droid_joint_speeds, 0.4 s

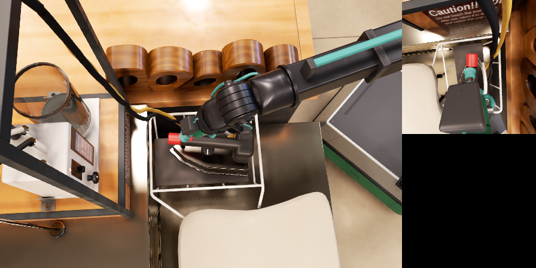R joints -63 91 138 146 -7 -58 13, 467 762 87, 34 43 -84, 78 -63 -1, 40. Torso joints 617. Camera 272 914 951, 19 -20 -96, -74 -67 -1

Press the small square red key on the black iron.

[0.00, -0.03, 0.003, 0.004, 0.00, 0.03, 0.00, 0.00, 0.000]
